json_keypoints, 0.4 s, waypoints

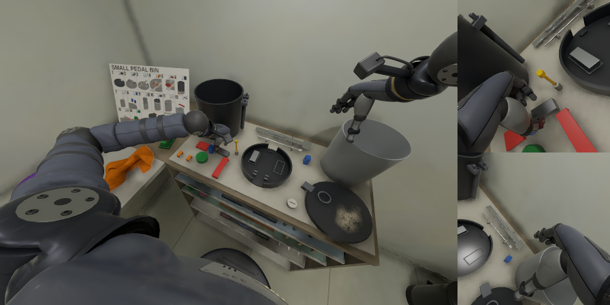R 536 -115 282, 0 0 -100, 96 30 0, 96, tips 15 -12 123, 21 106 124, 4 106 125, -13 107 122, -28 104 102. L 501 231 59, 0 0 -100, -99 16 0, 19, tips 15 -22 124, 16 -69 125, 6 -43 73, -10 -40 65, -22 -39 59. Base. Camera 120 31 546, 58 26 -77, 41 -91 0
{"right": {"points": [536.2, -115.1, 401.7, 480.9, -131.8, 281.6, 591.7, -97.6, 281.8], "thumb": [15.0, -12.0, 123.1], "index": [21.1, 105.6, 124.2], "middle": [4.0, 106.3, 125.3], "ring": [-12.5, 106.7, 121.6], "little": [-28.1, 104.4, 102.2]}, "left": {"points": [501.4, 231.5, 178.7, 482.1, 234.5, 58.7, 520.5, 228.5, 58.7], "thumb": [14.9, -22.4, 123.7], "index": [15.6, -69.0, 124.6], "middle": [6.2, -43.5, 73.2], "ring": [-9.7, -40.5, 65.3], "little": [-21.6, -39.2, 58.9]}, "base": [0.0, 0.0, 0.000]}

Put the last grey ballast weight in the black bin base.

{"right": {"points": [535.7, -114.8, 402.0, 480.4, -131.6, 281.9, 591.3, -97.3, 282.1]}, "left": {"points": [501.5, 230.9, 147.9, 479.9, 234.2, 27.9, 522.7, 227.5, 27.9], "thumb": [14.8, -20.1, 124.7], "index": [15.7, -73.5, 125.6], "middle": [6.2, -43.5, 74.2], "ring": [-9.8, -40.5, 66.7], "little": [-21.4, -39.6, 59.4]}, "base": [-0.1, 0.0, 0.000]}
